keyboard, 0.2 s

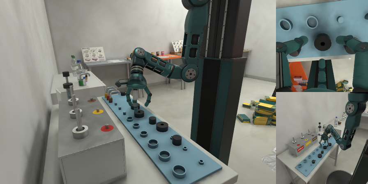R -12 306 723, 0 100 0, 17 0 99, 72, tips 0 -45 152, 39 22 152, -38 22 152. Base. Camera 376, -1 31 95, 100 4 0

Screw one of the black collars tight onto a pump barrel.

> d4 f7 w1 q1
